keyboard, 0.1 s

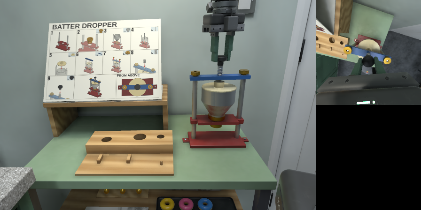R 188 98 642, 0 100 0, 95 0 31, 34. Camera 392, -1 36 93, 100 4 0

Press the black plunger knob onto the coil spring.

> f2 x10
